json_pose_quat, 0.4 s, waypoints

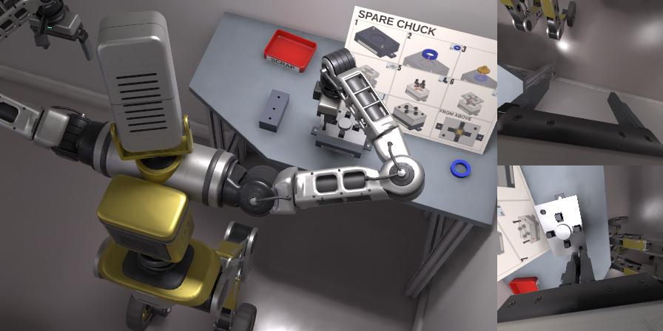R 343 -308 135, 0 1 -100, -100 1 0, 4. L 278 352 234, 0 0 -100, 0 100 0, 110. Base. Camera -487 -399 1408, 44 17 -88, 31 -95 -2
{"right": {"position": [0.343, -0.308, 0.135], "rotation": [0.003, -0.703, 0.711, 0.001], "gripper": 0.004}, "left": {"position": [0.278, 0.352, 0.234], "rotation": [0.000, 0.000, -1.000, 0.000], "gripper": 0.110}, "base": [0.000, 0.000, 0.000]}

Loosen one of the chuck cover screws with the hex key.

{"right": {"position": [0.342, -0.308, 0.135], "rotation": [0.002, -0.727, 0.686, 0.002], "gripper": 0.000}}
